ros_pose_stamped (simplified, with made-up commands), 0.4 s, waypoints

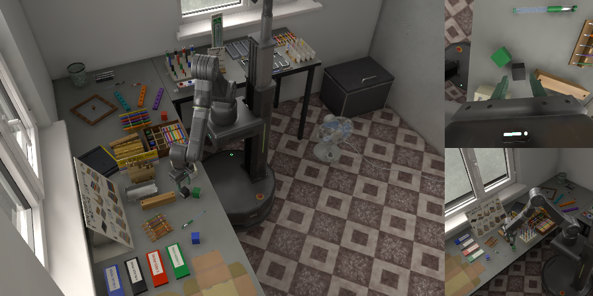R 431 345 76, 0 0 -100, 94 35 0, 45. Base. Camera 735 1463 1514, -28 -63 -72, -90 43 -2
pose: {position: {x: 0.4314, y: 0.3452, z: 0.0757}, orientation: {x: 0.569, y: 0.823, z: -0.001, w: 0.001}}
gripper: {position: 0.0453}
base: {forward: 0.0000, left: 0.0000, turn_left: 0.000}

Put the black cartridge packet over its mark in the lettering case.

pose: {position: {x: 0.4312, y: 0.3447, z: 0.0488}, orientation: {x: 0.569, y: 0.823, z: -0.001, w: 0.001}}
base: {forward: 0.0000, left: 0.0001, turn_left: 0.000}
